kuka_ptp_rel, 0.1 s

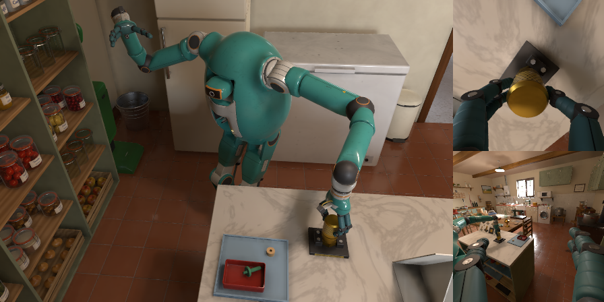R joints 42 55 32 118 -60 76 -104, 383 -231 513, 34 94 -7, 94 -34 1, 126, tips 0 -75 146, 12 74 147, -12 74 147. L joints -23 84 27 80 -91 83 -125, 255 691 102, 0 0 -100, -26 -96 0, 47, tips 0 33 145, 12 -31 147, -12 -32 147. Torso joints 469. Base. Camera 1023 1030 1047, -52 -58 -63, -74 68 -2

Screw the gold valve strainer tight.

L: PTP_REL {A1 0.05, A2 0.19, A3 -0.35, A4 0.00, A5 0.05, A6 -0.19, A7 -9.46}
L: GRIP(32.1)
